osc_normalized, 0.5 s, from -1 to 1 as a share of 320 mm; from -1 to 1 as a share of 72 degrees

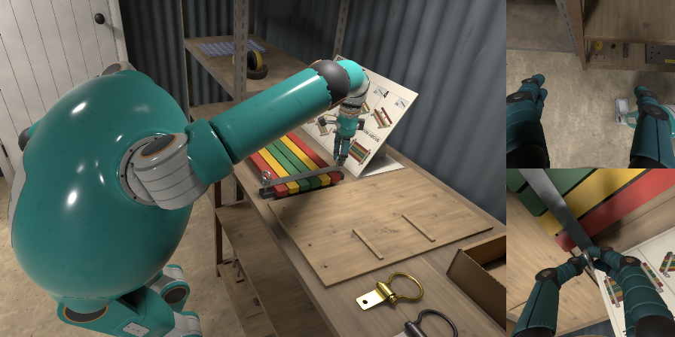R 614 -6 895, 1 1 -100, 48 88 2, 0, tips 0 -8 143, 12 3 144, -12 11 145. L 163 372 583, 51 0 -86, 0 -100 0, 126, tips 0 75 145, 12 -74 147, -12 -74 147. Base. Camera 6 -721 1441, 34 76 -55, 92 -39 3

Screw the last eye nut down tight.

[-0.004, 0.005, 0.010, 0.001, 0.004, 0.094, 0.97, 0.000, -0.091, 0.055, 0.000, 0.078, 0.043, 0.000, 0.075, 0.034, 0.000, 0.000, 0.000, 0.000, 0.000, 0.000, -1.00, 0.000, 0.000, 0.000, 0.000, 0.000, 0.000, 0.000, 0.000, 0.000, 0.000, 0.000, 0.000]
